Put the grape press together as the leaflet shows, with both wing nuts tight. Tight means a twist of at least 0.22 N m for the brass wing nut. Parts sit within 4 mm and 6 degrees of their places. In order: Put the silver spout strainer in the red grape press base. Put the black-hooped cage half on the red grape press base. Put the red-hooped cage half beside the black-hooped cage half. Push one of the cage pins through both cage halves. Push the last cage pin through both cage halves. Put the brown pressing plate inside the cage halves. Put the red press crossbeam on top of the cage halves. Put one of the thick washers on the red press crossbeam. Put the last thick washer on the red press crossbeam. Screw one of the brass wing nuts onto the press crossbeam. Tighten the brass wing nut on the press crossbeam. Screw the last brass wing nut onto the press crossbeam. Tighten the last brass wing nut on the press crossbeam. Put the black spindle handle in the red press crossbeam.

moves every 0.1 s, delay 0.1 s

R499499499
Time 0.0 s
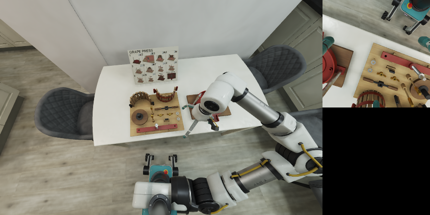C567 R542648289500600500400500506175t500404700i583548700m417548700e615599245

B505502500
B517506500
B531512500
B540515500
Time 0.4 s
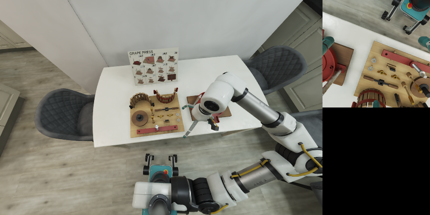C567 R541649290499600500400499506175t500404700i583548700m417548700e614599244

B541515500
B533512501
B518507501
hold
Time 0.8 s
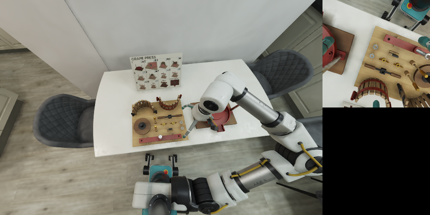C567 R542648289500600499400500506175t500404700i583548700m417548700e616598243

hold
hold
hold
hold
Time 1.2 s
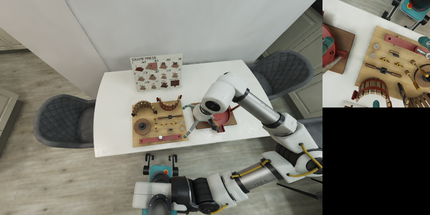C567 R542649289500600500400500506175t500404700i583548700m417548700e615599244

hold
hold
hold
hold
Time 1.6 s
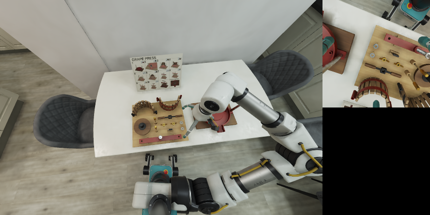C567 R542648289500600500400500506175t500404700i583548700m417548700e615599245

R495502499500499500500t500501500i499500500m501500500
R491505499500496500500t500507500i494497500m506497500
R487509499500491500500t500512500i490494500m510494500
R484511499500485500500t500511500i490494500m510494500
R481514499500480500500t500511500i491494500m509494500
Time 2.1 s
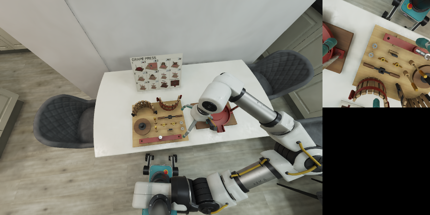C567 R540650289500600500400500502164t500411700i577544700m423544700e614599246

R480516499500477500500t500511500i491494500m509494500
R479517499500475500500t500511500i491495500m509495500
R479518499500474500500t500511500i490495500m510495500
R480518499500474500500t500511500i490495500m510495500
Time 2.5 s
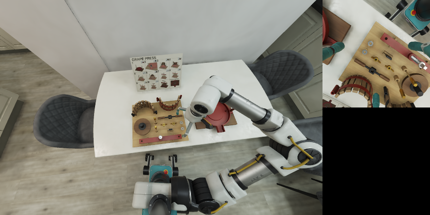C567 R534655289500600500402500479135t500426700i565537700m435537700e612600251

R480519499501474500500t500511500i490495500m510495500e493507515
R481519500501475500500t500511500i490494500m510494500e494507514
R482520499500475500500t500511500i490494500m510494500e495508514
R483521499500474500500t500511500i490494500m510494500e495510515
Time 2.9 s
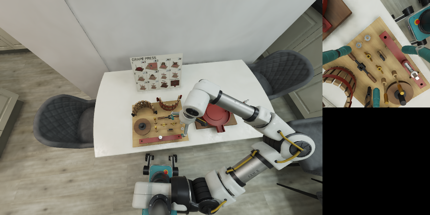C567 R528661290500600500412500452107t500441700i552530700m448530700e609601256

R483521499500474501500t500512500i490494500m510494500e495512515
R484522499500474501500t500512500i490494500m510494500e495513515
R485522499500474500500t500512500i490494500m510494500e496512514
R486523500500474500500t500512500i490494500m510494500
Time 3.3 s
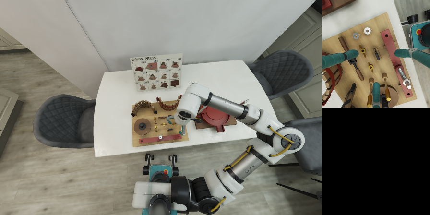C567 R523668290500600500429500429077t500456700i539523700m461523700e606604261

R487523499500475500500t500512500i489494500m511494500
R488523499501475500500t500513500i489494500m511494500
R489524499501475500500t500506500i491495500m509494500
R490524499500474500500t500504500m505497500
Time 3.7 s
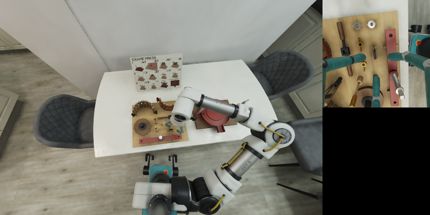C567 R519676290500600500452500412046t500472700i526515700m474515700e604607266

R491525499500474500500t500504499i496497499m504498499
R492526499500474500500t500501500i499499500m501500500
R493525499500475500500
R495524499500476500500t500499500
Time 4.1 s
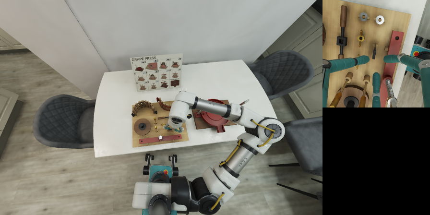C567 R517684290500600500478500402033t500478699i520511699m480512699e603612270

R496523499500478501500e501515506
R497520499500483501500
R498516499500489500500
R499510499501494500500
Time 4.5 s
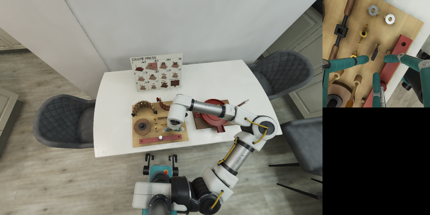C567 R515692290500600500503500400034t500477699i520512700m479512700e602617273

R499505499
hold
R499500499
hold
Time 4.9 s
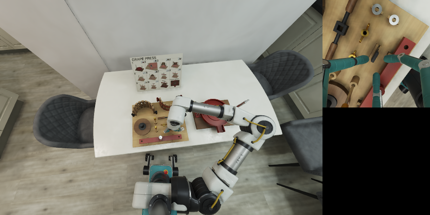C567 R515695290500600500508500400034t500477699i520512700m479512700e602618274

hold
hold
hold
hold
R498498498
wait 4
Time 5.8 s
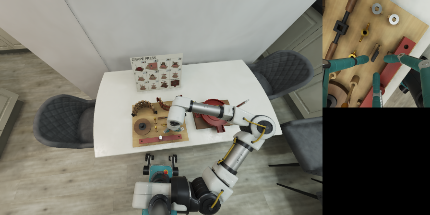C567 R515695290500600500508500400034t500477699i520512700m480512700e602618274

R499505500
R499511500
R499521500499499500500
R499527500
R499527500
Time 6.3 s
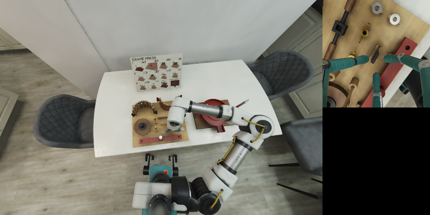C567 R515697290500600500508500400034t500477699i520512700m480512700e602619274

R500522500
R500513499
hold
R499502499
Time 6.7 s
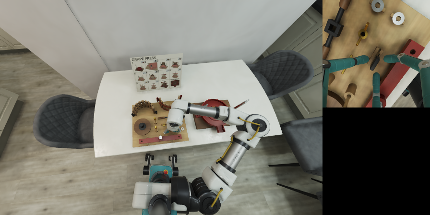C567 R515705290500600499509499400034t500477699i520512700m480512700e602624276

hold
hold
hold
Rt500502500i497498500m503498500
Rt500508500i492496500m508495500
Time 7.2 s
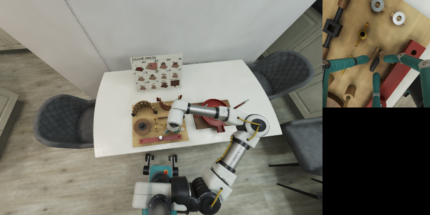C567 R515706290500600499509499400034t500477699i520512700m480512700e602624276

Rt500512500i489494500m511493500
Rt500501500i498499499m502499499
Rt500509497i488493495m512493495
Rt500519493i476486489m524486489
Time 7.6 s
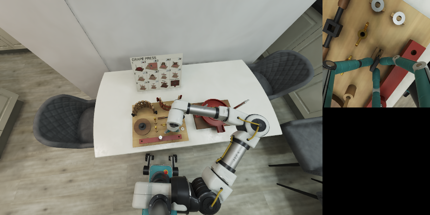C567 R515706290500600499509500400014t500486699i512507700m488507700e602624276

Rt500530488i465480482m535480482
Rt500531486i469479482m531479482
Rt500529487i469480482m531480482
Rt500527488i471481483m529481483
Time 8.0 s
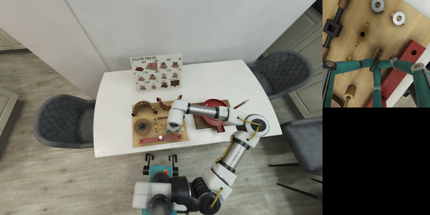C567 R515706290500600499509500400002t500489698i504504696m496504696e602624276

R499497499t500526489i471481484m528481484
R499491499i472482484m528482484
R499484499t500525489
R499479499t500525490i473482485m527482485
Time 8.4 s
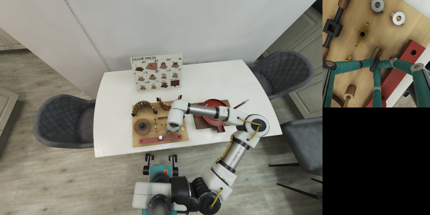C567 R515706290500600499509499400002t500489698i503504697m496504697e602624276

R499478499t500524490i474482485e502489494
R499483499m526483485e500492496
Ri474483486m526483486
hold
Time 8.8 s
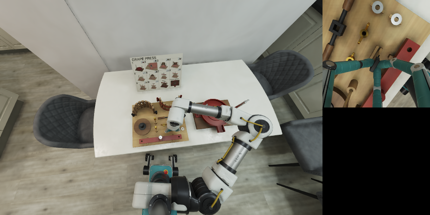C567 R515700290500600500509500400002t500489698i504504697m496504697e602620275

hold
Ri475483486m525483486
Rt500523491
R500498499
R504495499i476484487m524484487
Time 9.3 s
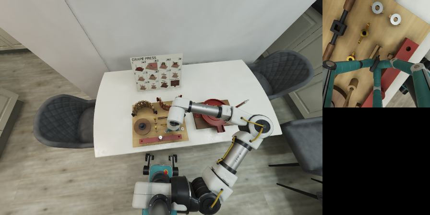C567 R515699290500600499509499400002t500489698i504504697m496504697e602620275

R511491499
R526487499t500522491
R542484499
R557484499
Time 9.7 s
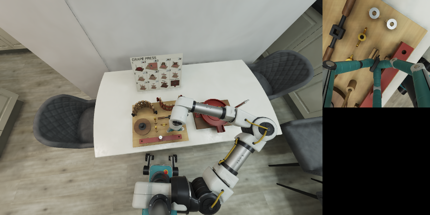C567 R520696290500600500509500400002t500489698i504504697m496504697e606620272

R566486498e552514446
R571488498
R573490498
R574490499500501499500
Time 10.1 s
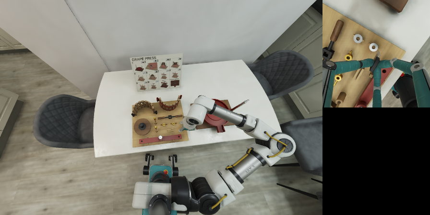C567 R541692290499600500509500400002t500489698i504504697m496504697e621624256

R574491498
R574492498
R574493498e526524443
R574494498e521523446
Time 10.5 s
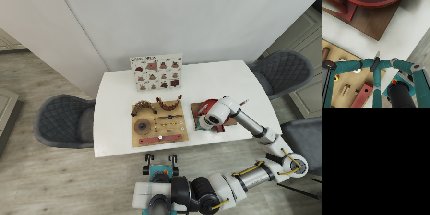C567 R565689289499600500508500400002t500489698i504504697m496504697e632632237

R574494498e516521450
R574495498
R574497499
R570499498
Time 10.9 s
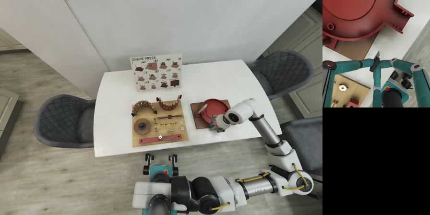C567 R588688289499600500508500400002t500489698i504504697m496504697e638639221

R564502498
R549505498
R534507499
R518506499
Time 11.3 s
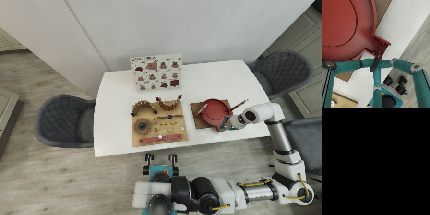C567 R606689289499600499508500400002t500489698i504504697m496504697e639645211

hold
hold
hold
hold
R499500501
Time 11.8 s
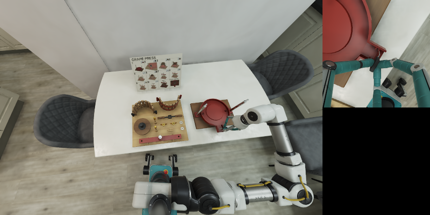C567 R611691289500600500508500400002t500489698i504504697m496504697e639646209

R499501503500498500500
R499502503
R499502502
hold
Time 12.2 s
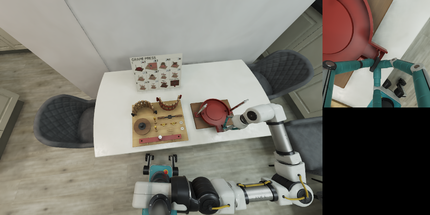C567 R611692290500600499510499400002t500489698i504504697m496504697e639646209

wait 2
R499499499
R499499498
R499500498
hold
